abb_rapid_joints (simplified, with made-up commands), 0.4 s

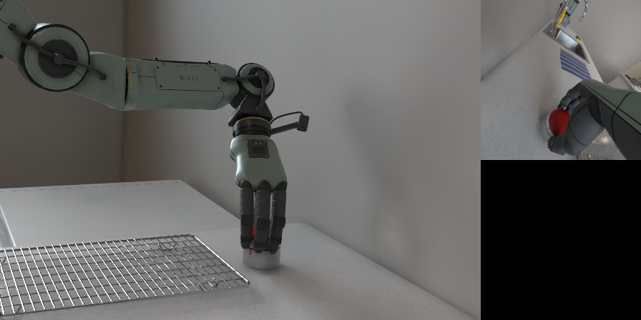R joints 44 48 41 -35 -100 105, 462 -538 961, 0 0 -100, -88 -47 0, 58, tips 17 15 149, 27 92 150, 4 92 150, -16 85 145. Torso joints 766. Camera -576 -880 1300, 92 35 -19, 36 -93 5
MoveAbsJ [43.9,48.0,40.7,-35.5,-99.5,105.4], v10, fine, tool0;
g_MoveTo 57.6;
Set_thumb [16.8,15.3,148.6];
Set_index [26.7,92.0,150.2];
Set_middle [4.2,92.1,150.0];
Set_ring [-16.0,85.3,145.5];
Set_torso [766.0];

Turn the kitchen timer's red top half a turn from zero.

MoveAbsJ [43.8,48.5,37.3,-35.3,-97.3,107.2], v40, fine, tool0;
g_MoveTo 70.1;
Set_thumb [17.9,9.0,148.9];
Set_index [27.0,101.8,150.2];
Set_middle [4.2,100.6,150.0];
Set_ring [-16.0,96.6,145.5];
